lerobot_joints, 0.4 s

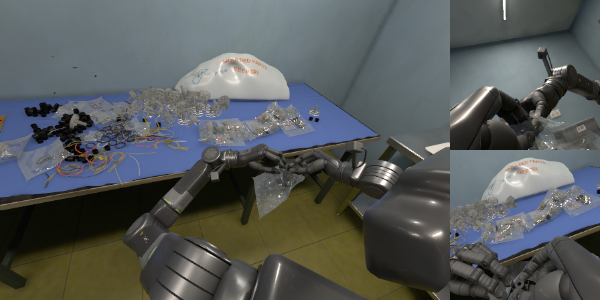R joints 91 24 -76 107 -120 46 -86, 489 137 196, -21 76 -62, 97 25 -2, 2, tips 16 35 124, 16 60 125, 6 45 63, -7 23 86, -22 41 51. L joints 26 42 -6 102 143 -58 -66, 470 171 186, 14 -93 -34, -23 30 -93, 0, tips 17 -45 122, 22 -55 121, 4 -58 125, -10 -37 59, -21 -38 54. Torso joints 173. Camera -17 167 633, 70 28 -65, 44 -89 9
{"right_j1.pos": 91.0, "right_j2.pos": 23.8, "right_j3.pos": -76.5, "right_j4.pos": 106.7, "right_j5.pos": -119.8, "right_j6.pos": 46.3, "right_j7.pos": -86.2, "right_grip.pos": 2, "right_thumb_x.pos": 15.7, "right_thumb_y.pos": 35.1, "right_thumb_z.pos": 124.3, "right_index_x.pos": 16.0, "right_index_y.pos": 59.7, "right_index_z.pos": 125.5, "right_middle_x.pos": 6.5, "right_middle_y.pos": 44.9, "right_middle_z.pos": 62.6, "right_ring_x.pos": -7.5, "right_ring_y.pos": 23.0, "right_ring_z.pos": 85.6, "right_little_x.pos": -21.6, "right_little_y.pos": 41.5, "right_little_z.pos": 50.9, "left_j1.pos": 26.4, "left_j2.pos": 41.7, "left_j3.pos": -6.4, "left_j4.pos": 101.8, "left_j5.pos": 142.6, "left_j6.pos": -58.3, "left_j7.pos": -65.8, "left_grip.pos": 0, "left_thumb_x.pos": 17.0, "left_thumb_y.pos": -44.9, "left_thumb_z.pos": 122.1, "left_index_x.pos": 21.6, "left_index_y.pos": -55.1, "left_index_z.pos": 121.1, "left_middle_x.pos": 3.6, "left_middle_y.pos": -58.2, "left_middle_z.pos": 125.3, "left_ring_x.pos": -9.7, "left_ring_y.pos": -37.5, "left_ring_z.pos": 59.1, "left_little_x.pos": -21.3, "left_little_y.pos": -37.6, "left_little_z.pos": 54.1, "t1.pos": 173.2}

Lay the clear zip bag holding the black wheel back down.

{"right_j1.pos": 89.7, "right_j2.pos": 23.1, "right_j3.pos": -77.2, "right_j4.pos": 102.5, "right_j5.pos": -111.6, "right_j6.pos": 42.1, "right_j7.pos": -94.9, "right_grip.pos": 0, "right_thumb_x.pos": 17.3, "right_thumb_y.pos": 48.1, "right_thumb_z.pos": 120.2, "right_index_x.pos": 17.7, "right_index_y.pos": 47.6, "right_index_z.pos": 121.3, "right_middle_x.pos": 6.4, "right_middle_y.pos": 45.0, "right_middle_z.pos": 63.1, "right_ring_x.pos": -7.5, "right_ring_y.pos": 23.1, "right_ring_z.pos": 85.6, "right_little_x.pos": -21.5, "right_little_y.pos": 41.5, "right_little_z.pos": 50.9, "left_j1.pos": 26.4, "left_j2.pos": 41.7, "left_j3.pos": -6.4, "left_j4.pos": 101.9, "left_j5.pos": 142.7, "left_j6.pos": -58.3, "left_j7.pos": -65.7, "left_grip.pos": 0, "left_thumb_x.pos": 20.6, "left_thumb_y.pos": -54.0, "left_thumb_z.pos": 118.3, "left_index_x.pos": 20.6, "left_index_y.pos": -45.4, "left_index_z.pos": 116.4, "left_middle_x.pos": 3.6, "left_middle_y.pos": -58.0, "left_middle_z.pos": 125.2, "left_ring_x.pos": -9.6, "left_ring_y.pos": -37.9, "left_ring_z.pos": 58.7, "left_little_x.pos": -20.8, "left_little_y.pos": -37.2, "left_little_z.pos": 54.6, "t1.pos": 173.2}
